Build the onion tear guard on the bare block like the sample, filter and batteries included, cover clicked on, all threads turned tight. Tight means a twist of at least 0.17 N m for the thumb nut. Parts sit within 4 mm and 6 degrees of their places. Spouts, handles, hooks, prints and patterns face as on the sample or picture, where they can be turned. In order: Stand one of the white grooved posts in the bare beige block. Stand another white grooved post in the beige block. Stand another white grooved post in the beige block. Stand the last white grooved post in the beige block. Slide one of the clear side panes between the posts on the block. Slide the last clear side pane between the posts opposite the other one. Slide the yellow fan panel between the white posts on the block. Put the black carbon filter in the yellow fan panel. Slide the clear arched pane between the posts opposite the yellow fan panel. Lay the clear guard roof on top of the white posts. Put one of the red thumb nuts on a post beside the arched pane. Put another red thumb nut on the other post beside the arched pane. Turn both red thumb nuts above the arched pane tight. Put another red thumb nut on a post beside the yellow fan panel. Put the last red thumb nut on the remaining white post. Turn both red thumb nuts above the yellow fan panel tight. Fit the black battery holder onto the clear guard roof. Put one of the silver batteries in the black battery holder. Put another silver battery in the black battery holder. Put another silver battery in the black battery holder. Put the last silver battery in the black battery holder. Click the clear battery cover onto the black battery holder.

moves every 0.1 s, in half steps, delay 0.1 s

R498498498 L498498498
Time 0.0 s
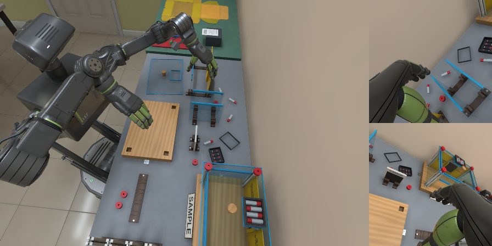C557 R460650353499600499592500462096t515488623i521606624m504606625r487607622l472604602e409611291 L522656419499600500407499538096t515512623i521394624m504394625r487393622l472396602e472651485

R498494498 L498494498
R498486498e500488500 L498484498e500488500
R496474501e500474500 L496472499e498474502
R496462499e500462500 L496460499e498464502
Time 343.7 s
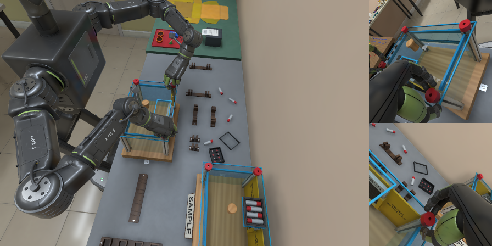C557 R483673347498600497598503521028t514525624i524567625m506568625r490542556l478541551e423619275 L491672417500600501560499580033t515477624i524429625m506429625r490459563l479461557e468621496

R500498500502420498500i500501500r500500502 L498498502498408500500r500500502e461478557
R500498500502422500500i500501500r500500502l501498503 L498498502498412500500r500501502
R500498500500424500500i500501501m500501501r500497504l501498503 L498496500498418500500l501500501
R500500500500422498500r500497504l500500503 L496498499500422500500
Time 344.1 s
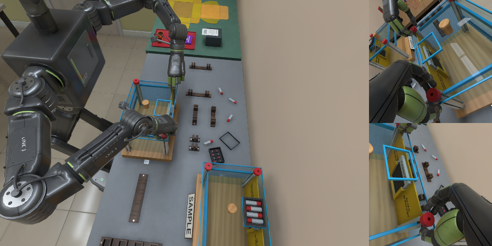C557 R483672347499600498568502573030t514524624i524568625m506569625r490542559l478541555e418618273 L491671417500600501497499600032t515476624i524430625m507430625r490459565l478461558e460617508

R498498500500414498500i500501500r500498503l500500503 L496496499500424500500
R498498500500408500500r500500502 L498498500500422500500
R498496502500406500500l501499502 L498500502500420500500
R500496502500406500500r500501501e567504539 L498498500500414500500
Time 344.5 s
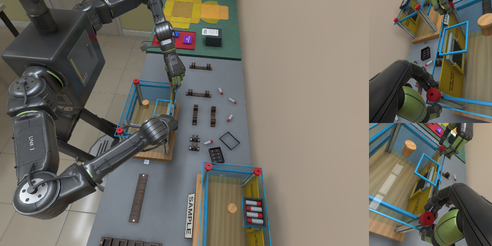C557 R484672346500600498513502599031t515524624i524570625m506570626r490539564l478540558e425620276 L491671417499600501444499583032t515476624i524430625m507430625r490460566l479461559e458613510

R500498502500404500500r500501501 L500496500498406500500
R500498502500402500500r500501501 L500496500498402500500
R498498502500400500500r500501501e571496560 L498498500500400500500
R498498502500400498500e565488561 L498498498502398500500
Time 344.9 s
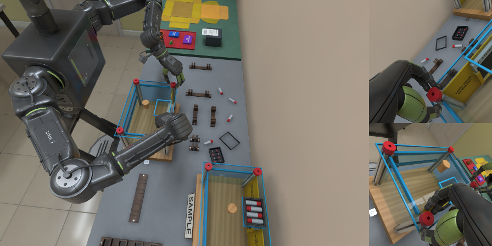C557 R484672347500600500445500584031t515524624i524570625m506570626r490540565l479539560e440622286 L491671417499600499405499530032t515476624i524430625m507430625r490460566l479461559e464615502

R498498502500400498500 L498498498502398500500e549486394
R498498502500406500500e552486557 L496498499502404500500e538462403
R498496502498440500500 L498496502502438498500e520460438
hold
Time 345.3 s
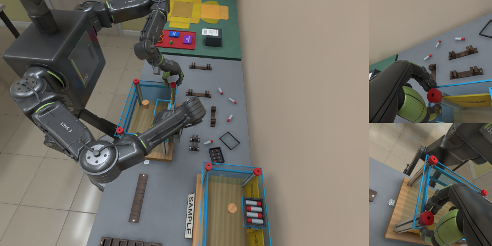C557 R484672347499600501403499526031t515524624i524570625m506570626r490540566l479539560e452620298 L491671417499600499409499459032t515476624i524430625m507430625r490460566l479461559e474612482

hold
hold
Rt500503501i500496501m500494500 Lt500495500i500504500m500505500
R498498500500502500500 L500500502500502502500
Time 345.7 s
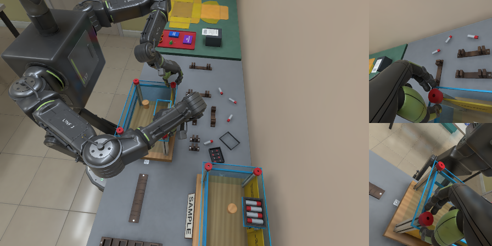C557 R484672347500600500401500517031t515524624i524570625m506570626r490540566l479539560e453618300 L491671417500600500414500450032t515476624i524430625m507430625r490460566l479461559e475609479

R496498501500510500500t500504501i500495500m500494500 L500500502500510502500t500495500i500504500m500505500
R496498501500542500500t500505500i500493500 L500498502500542500500t500501500i500504500m500505500
R496498501500574500500t500503499i500493499m500500499 L500498502500574500500t500501500i500504500m500505500
R496498501500590500500t501505499i499498499m500497499 L498498502500592500500i500505500m499500500
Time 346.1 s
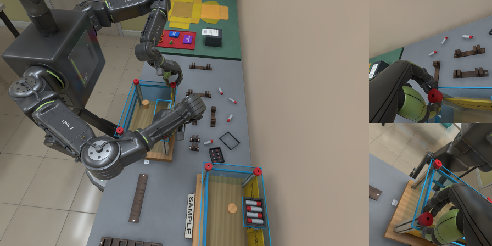C557 R484672347500600500404500530023t514527625i524565626m506564626r490540566l479539560e451619297 L491671417499600500408499462023t515473625i524435625m507436625r490460566l479461559e474609482

R498500502500592500500t502513497i499495498m500494498r500500499l500500498 L496498501500594500500t500495499i499500500m500501499
R498498502500592500500t503520494i498492497m500491497r500500497 L496500501500596500500t501486497i499503499m500504498r500500498l500500499
R498498502500592500500t504522493i498490497m500491496l501500497 L498500502500596500500t501480494i499507497m500508496r500500497l500500497
R498498502500594500500i498489496m500490496r500500497 L498498502498594500500t501480494i499510497m499510496
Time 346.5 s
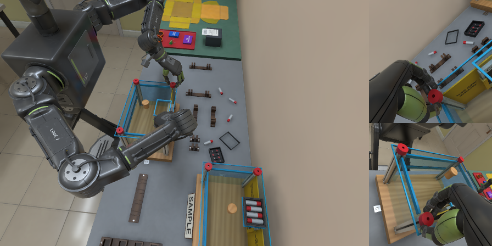C557 R484672347500600499444501583020t514528625i524564626m506563625r490540564l479539558e440621286 L491671417499600501404498529021t515473624i524436626m507437625r490460565l479461559e465610500

R498498502500594500500r500500497l501501497 L498498502498588500500r500500497l501499497
R500498502500592500500t503521493r500500497 L498498500498582500500i498510497r500500497
R500498500500594500500r500500497l500500498 L500498500500576500500l501499498
R498498500500592500500i498489497r500500497l500500498 L500498502500574500500r500500497l500500498
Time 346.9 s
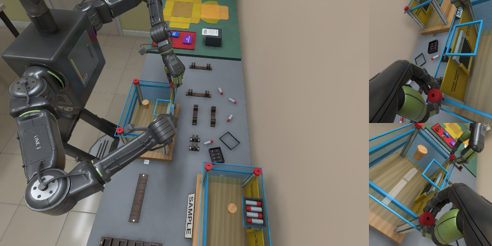C557 R484672347500600498510502600019t515529624i524563625m506562625r490540561l479540555e426621277 L491671417499600502442498581019t515471624i524436625m506438625r490460561l479460555e458610509

R498498502500588500500 L498498502500578500500
R499498504500584500500 L498498502500584500500r500499497l500500498
R500500502500582500500r499501498l500501498 L498500502500590502500
R498500502500580500500 L498500502498594502500
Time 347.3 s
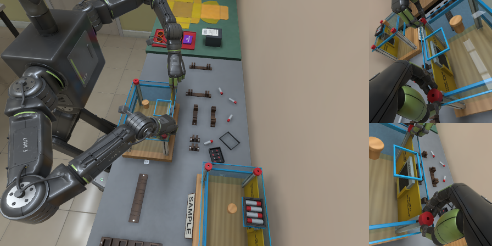C557 R484672347499600497568503573019t515529624i524563626m506562625r491540558l479540553e418619273 L491671417500600502495498600019t516471624i524436625m506438625r490459558l479460553e460613507

R498500502500582502500 L498498502498596500500r499499499l500499499
R500500502500588502500r500502499l500501499 L497498504500596498500
R500500502498592500500 L497498504500594498500
R500500502498594500500 L497500504500594500500t500482494r500499499l500499499
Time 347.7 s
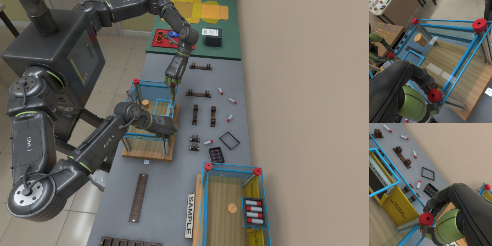C557 R484673347498600498598503521019t515529624i524563626m506562625r490541556l478541551e423620275 L491671416501600501560499580019t516471624i524436625m506438625r490458557l478459552e468619496

R500498502500594500500 L497500504500596500500
R500498500500594502500 L497498504500596500500
R500498500498580502500 L497498506500580500500
R500498502498546502500 L497498506502544500500
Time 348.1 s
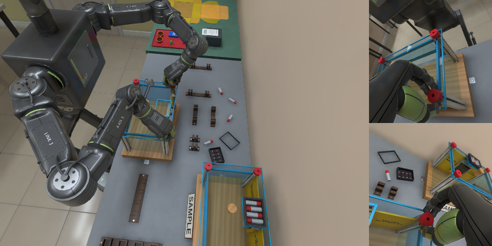C557 R484672346498600500589502454019t514528624i524563625m506562625r490543556l478542551e438622285 L491671416501600499597500522019t516471624i523436625m505438625r490457556l478458551e475621480

L497498508502516498500t497481494i499511497
R498498502 L497498508
hold
L499498508502498500500t498488497i499507498m501504498e500490500
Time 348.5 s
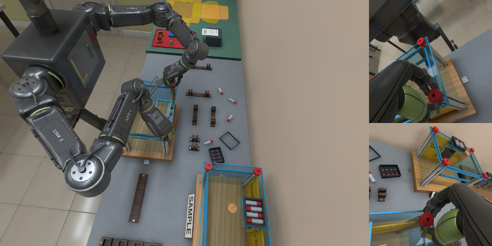C557 R484672346498600500578501438019t514528624i524562625m506562625r490543556l478542551e443624289 L491671416501600499600499502019t517472624i524436625m505439625r490457556l478458551e476621475

L500498512502496500500t500498500i500501500m500501500
R500498502498500500500 L500498512502494500500t500502500i500498500m500498500
L500500512502490500500t500503500i500496500m500497500
L500500510502478500500t500504500i500496500m500496500
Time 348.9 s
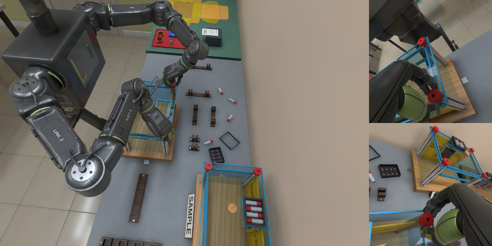C557 R484672346498600499578501438019t514528624i524562625m506562625r490543556l478542551e443624289 L491671416500600500600500504022t517473625i524434626m505438625r490457556l478458551e476620476

L499498508500450500500t500502500i500497500
L499498506500426500500m500500499e480504560
L499498504500416500500
Rt505522493i499491497 L500498502500414500500e468498574
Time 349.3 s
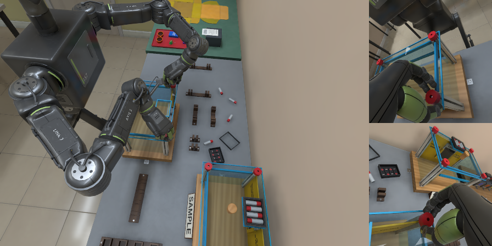C557 R484672346498600498578501438019t514528624i524562625m506562625r490543556l478542551e443623289 L491671418499600501593500536030t517476624i524431626m505432625r490457556l478458551e474621483

Re500494498 L500498502498412500500
L500498502498412498500m500503499
L500496502500414498500m500504499
L498498502498428500500
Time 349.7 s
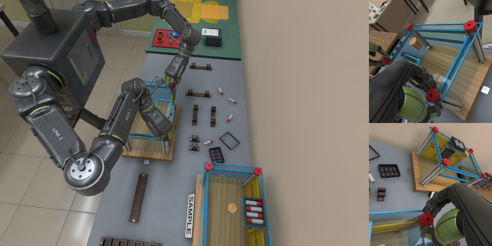C557 R484672346498600498578501438019t515528624i524562625m506562625r490543556l478542551e443623289 L491671418500600501555500584030t517476624i524430626m505431625r490457556l478458551e467620498

L500496502498458500500m500505499
hold
Lm500506498
Lm500506498
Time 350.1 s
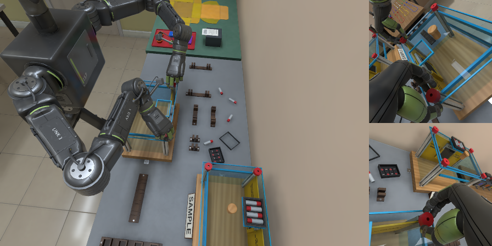C557 R484672346498600498578501438019t515528624i525562625m506562625r490543556l478542551e443623289 L490671417499600501525500597030t517476624i524430626m505431625r490457556l478458551e463619504

Lt498495500i500506500m501501500r500502510l501503509
Lm501500500
L498498502500500500500t499495500i500506500
L498498502500502500500t500496500i500500499
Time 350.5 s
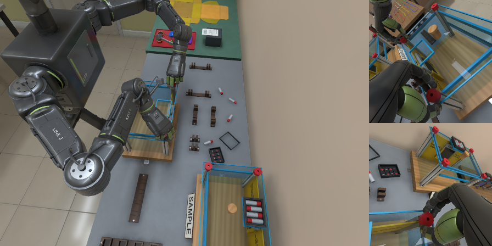C557 R484672346498600498578501438019t515528624i524562625m506562625r490543556l478542551e443623289 L491671417499600501525500597027t516474624i524433626m506431626r490459561l479460555e463619504

Lt500496500i500500499
L499500504498502500500t500496500
L498498502498506500500t500493498i499507499m500505499l500500499
L498498502500514500500t501483494i498513497m500511496r500500497l500500498
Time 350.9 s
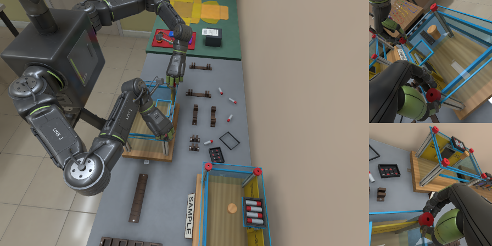C557 R484672346498600498578501438019t515528624i524562625m506562625r490543556l478542551e443623289 L491671417499600500526500597023t516469625i524432625m506431626r490459566l479461560e463619504

L498498500500522500500t502473489i498518495m499516494l501500497
L500498500500524500500t502473489r500500497
L500498502500524500500t501478492i498514496m500512496r500500497l501499497
L498498502500524500500
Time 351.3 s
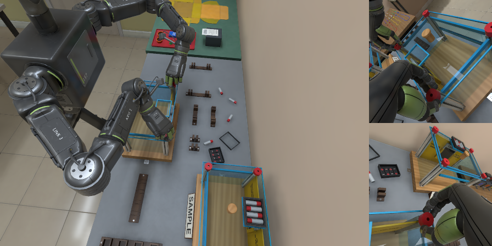C557 R484672346498600498578501438019t515528624i524562625m506562625r490543556l478542551e443623289 L491671417499600500539500592018t517468624i525436625m505433625r490459563l479461557e465620501

L498498502500524500500t500475490i497514495m500513495r500500497l500500498
L498498502500524500500t499472488i497516494m500514494r500499497l500500498
L498498502500526500500l500500498
L498498502500526500500t497473488r500499497l500499498
